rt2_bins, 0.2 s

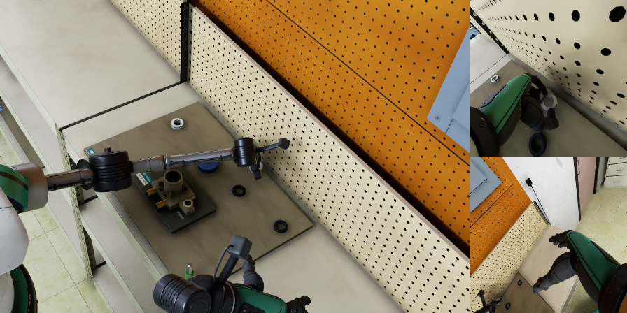R 550 -150 434, 44 70 -56, 70 -66 -28, 96, tips 15 -12 123, 21 106 124, 4 106 125, -13 107 122, -28 104 102. L 695 424 38, 27 -2 -96, -4 -100 1, 19, tips 17 -23 107, 17 -70 108, 7 -43 64, -10 -41 57, -22 -40 52. Base. Camera 321 -584 1261, 20 64 -74, 98 -20 8

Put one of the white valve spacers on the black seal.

0 128 128 128 128 128 128 0 128 128 128 128 128 128 128 128 128 128 128 128 128 128 128 116 124 140 128 128 120 244 128 128 128 128 128 128 128 128 128 128 128 128 128 128 128 128 128 128
